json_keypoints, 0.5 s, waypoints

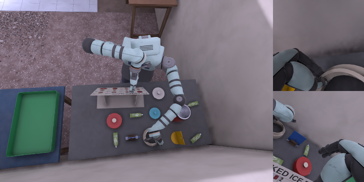R 405 -2 385, 0 0 -100, 100 0 0, 81, tips 13 -10 103, 18 89 104, 3 90 105. L 700 294 45, 0 0 -100, -45 -89 0, 0, tips 12 -33 104, 16 -45 104, 7 -45 104. Base. Camera 720 7 1172, -34 2 -94, -21 97 10
{"right": {"points": [405.1, -1.4, 504.6, 354.9, -1.9, 384.6, 455.5, -1.8, 384.7], "thumb": [12.6, -10.3, 103.3], "index": [17.8, 89.0, 104.3], "middle": [3.4, 89.6, 105.3]}, "left": {"points": [700.6, 293.5, 165.4, 695.9, 284.8, 45.4, 704.9, 302.6, 45.4], "thumb": [11.9, -33.4, 103.8], "index": [16.0, -44.6, 104.5], "middle": [7.0, -44.5, 104.1]}, "base": [0.0, 0.0, 0.000]}

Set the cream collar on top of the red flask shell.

{"right": {"points": [405.2, -1.3, 504.6, 354.9, -1.9, 384.6, 455.5, -1.7, 384.6]}, "left": {"points": [700.1, 294.2, 181.3, 694.8, 285.6, 61.3, 704.8, 303.0, 61.3], "thumb": [17.6, -64.6, 85.8], "index": [16.1, -29.6, 97.5], "middle": [4.0, -30.7, 95.2]}}
